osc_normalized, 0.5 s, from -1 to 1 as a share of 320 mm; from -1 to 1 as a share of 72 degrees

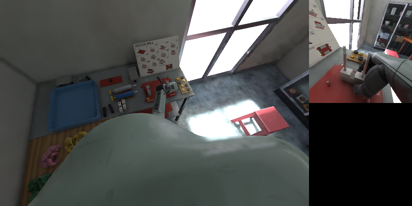R 633 -365 835, 44 -3 -90, -5 -100 1, 36, tips 20 28 149, 31 84 150, 8 83 150, -13 48 79. Base. Camera 89 -22 1751, 43 -15 -89, -34 -94 0

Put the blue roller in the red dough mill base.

[0.002, 0.004, 0.246, -0.002, 0.000, 0.006, 0.12, 0.000, -0.019, 0.000, 0.000, 0.020, 0.000, -0.002, 0.028, 0.000, 0.000, 0.000, 0.000, 0.000, 0.000, 0.000]
